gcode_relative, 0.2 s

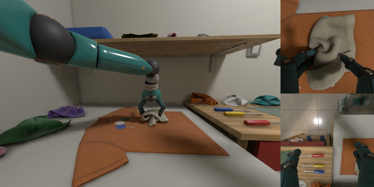R 378 -364 1017, 1 -1 -100, 1 100 -1, 126, tips 0 -75 146, 12 74 147, -12 74 147. L 657 -58 797, 34 -6 -94, -17 -98 0, 62, tips 0 42 145, 12 -37 146, -12 -37 146. Base. Head 0 9. Camera 189 0 974, 99 0 -15, 0 -100 0

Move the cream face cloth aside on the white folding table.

T2 G91 G1 X0.0 Y0.0 Z0.0 A0.0 B0.0 C0.0 S55.7
T2 M100 (thumb) 0.0 -2.4 0.0
T2 M100 (index) 0.0 3.0 0.0
T2 M100 (middle) 0.0 2.9 0.0
